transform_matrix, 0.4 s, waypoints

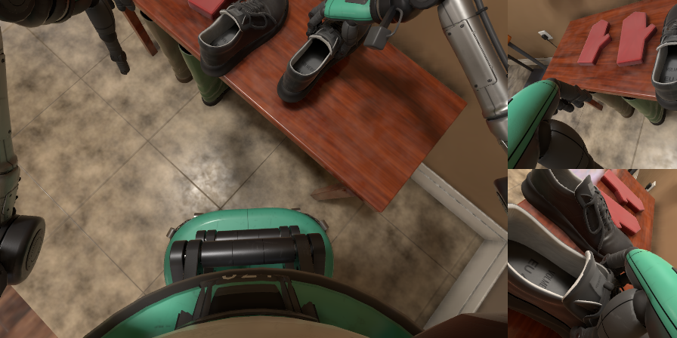R 588 -194 88, 1 1 -100, 68 73 1, 57, tips 15 12 125, 21 83 125, 4 84 125, -13 86 122, -28 104 103. L 529 188 203, 0 0 -100, -100 0 0, 96, tips 15 12 123, 21 -106 124, 4 -106 125, -13 -107 122, -28 -104 102. Camera 235 -4 549, 16 -3 -99, -5 -100 2
right matrix: -0.733 0.680 0.008 0.588 0.681 0.733 0.005 -0.194 -0.003 0.010 -1.000 0.088; gripper: 0.057; thumb: 0.015 0.012 0.125; index: 0.021 0.083 0.125; middle: 0.004 0.084 0.125; ring: -0.013 0.086 0.122; little: -0.028 0.104 0.103
left matrix: 0.001 -1.000 -0.001 0.529 -1.000 -0.001 0.000 0.188 0.000 0.001 -1.000 0.203; gripper: 0.096; thumb: 0.015 0.012 0.123; index: 0.021 -0.106 0.124; middle: 0.004 -0.106 0.125; ring: -0.013 -0.107 0.122; little: -0.028 -0.104 0.102

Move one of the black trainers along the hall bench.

right matrix: -0.722 0.692 0.008 0.605 0.692 0.722 0.006 -0.177 -0.002 0.010 -1.000 0.078; gripper: 0.039; thumb: 0.015 0.029 0.122; index: 0.020 0.073 0.124; middle: 0.004 0.076 0.124; ring: -0.012 0.082 0.122
left matrix: -0.001 -1.000 0.000 0.529 -1.000 0.001 0.000 0.188 0.000 0.000 -1.000 0.202
